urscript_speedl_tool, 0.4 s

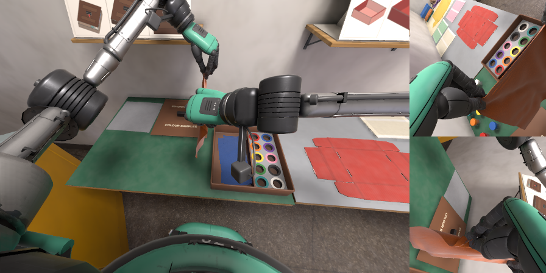R -10 269 270, -1 81 59, -97 -16 21, 0, tips 14 42 125, 23 48 125, 3 50 126, -13 48 122, -28 49 109. L 0 231 457, 4 99 13, -95 -1 30, 0, tips 14 -45 125, 23 -51 126, 4 -49 127, -13 -47 122, -28 -49 109. Base. Head 8 46. Camera 559, -1 78 62, 100 1 0

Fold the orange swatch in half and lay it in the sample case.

speedl(in_tool([-0.024, -0.051, -0.064, 0.16, 0.36, 0.05]), a=5) # right
rq_move(255) # right
set_thumb([0.000, 0.000, 0.000]) # right
set_index([0.000, 0.000, 0.000]) # right
set_middle([0.000, 0.000, 0.000]) # right
set_ring([0.000, 0.000, 0.000]) # right
set_little([0.000, 0.000, 0.000]) # right
speedl(in_tool([-0.011, -0.069, 0.007, 0.00, 0.12, -0.20]), a=5) # left
rq_move(254) # left
set_thumb([0.000, 0.000, 0.000]) # left
set_index([0.000, 0.000, 0.000]) # left
set_middle([0.000, 0.000, 0.000]) # left
set_ring([0.000, 0.000, 0.000]) # left
set_little([0.000, 0.000, 0.000]) # left
set_base([0.000, 0.000, 0.000])
set_head([0.00, 0.00])
